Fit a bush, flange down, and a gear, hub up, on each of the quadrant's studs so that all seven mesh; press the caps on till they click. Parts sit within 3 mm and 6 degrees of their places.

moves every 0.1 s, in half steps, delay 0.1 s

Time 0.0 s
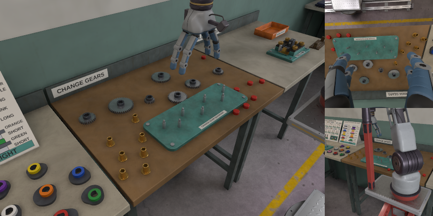C540 R526588411501600501424501436126t518426647i518574647m482574647r482426647e616495417

hold
B500503500
B500512500
B500524500
B499537500
B499548500
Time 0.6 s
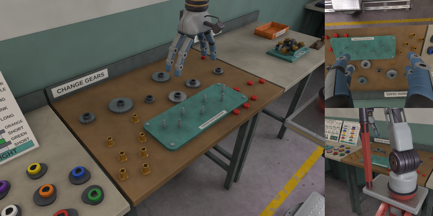C540 R522588407500600501424501436126t518426647i518574647m482574647r482426647e613495414

B499557500
B499563500
B499567500
B499569500
B499569500
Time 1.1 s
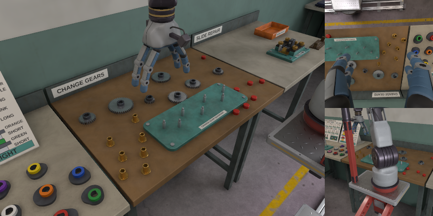C540 R499588387501600501424501436126t518426647i518574647m482574647r482426647e591495395

B499566500
B499561500
B499553501
B499544501
B499533500
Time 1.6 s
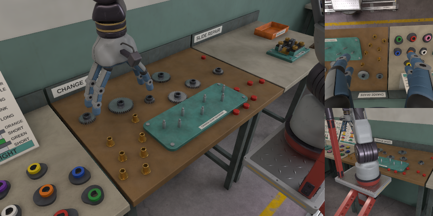C540 R475588366501600501424501435126t518426647i518574647m482574647r482426647e566495374

B500521500
B500509500
hold
hold
hold
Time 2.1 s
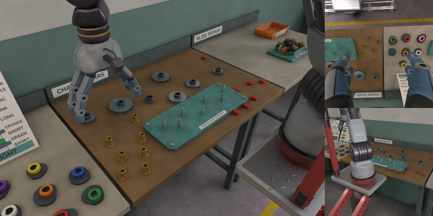C540 R469588361501600501424501435126t518426647i518574647m482574647r482426647e559495367

hold
hold
R504508515t500502500i500499500m500499500r500501500
R510520531499500502500t500505500i500495500m500495500r500505500
R517536553t500508500i500492500m500492500r500508500
R521550565t500509500i500490500m500490500r500510500
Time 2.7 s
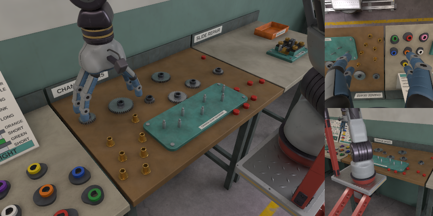C540 R471590365500600500424500435124t518430647i518570647m482570647r482430647e559495368

R523564576t500510500i500490500m500490500r500510500
R525572577t500508500i500490500m500490500r500510500
R523578576t500506500i500490500m500490500r500510500
R522582571500498500500t500505500i500489500m500489500r500511500
R521586565t500506500i500489500m500489500r500511500
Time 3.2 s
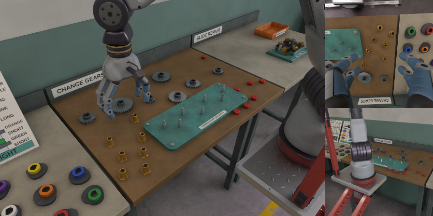C540 R477608384500600500424500435094t518444647i518554647m482554647r482446647e558496375

R520590559t500507500i500489500m500489500r500511500
R516594552t500508500i500489500m500489500r500511500
R512596542t500508500i500489500m500489500r500511500
R509588530t500508500i500489500m500489500r500511500
R507576519t500508500i500489500m500489500r500511500
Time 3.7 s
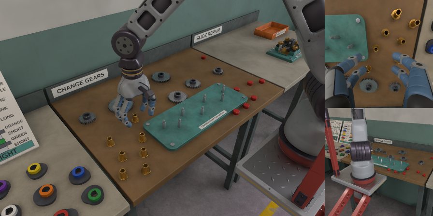C540 R481632397500600499424500435066t518455647i518537647m482537647r482463647e549502383

R503556509t500509500i500489500m500489500r500511500
R501538503t500510500i500488500m500488500r500512500
R500520500502498501500t500510499i500494499m500494499r500506499
R500510500t500510499i500495499m500495499r500505499
Rt500510500
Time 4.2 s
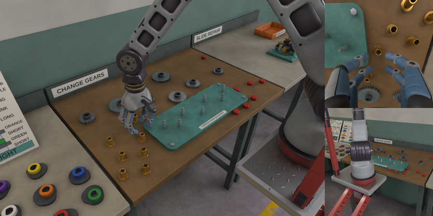C540 R482643399500600500425500434036t518470647i518522647m482522647r482478647e542508386

Rt500505499i500491498m500491498r500509498
Rt500519492i500469486m500469486r500531486
Rt500501501i500501501m500501501r500499501
Rt500498503i500511504m500511504r500489504
Rt500493504
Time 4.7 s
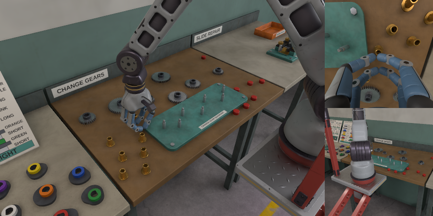C540 R482643399500600500425500434009t518484645i518509643m482510644r482490644e542508386

hold
hold
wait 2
R501514498
R501528498
R501534498
